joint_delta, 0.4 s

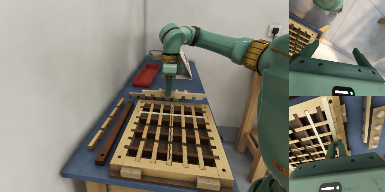R joints 125 67 -99 124 -116 114 39, 438 -293 81, 1 1 -100, -34 -94 -1, 11. L joints 130 52 -72 127 -107 139 -149, 356 206 221, 0 0 -100, 0 100 0, 110. Torso joints 195. Base. Camera 644 323 361, -16 -89 -42, -98 17 0

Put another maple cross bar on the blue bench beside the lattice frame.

R477641460522441484390489 L500500499500499500499500 B500500500
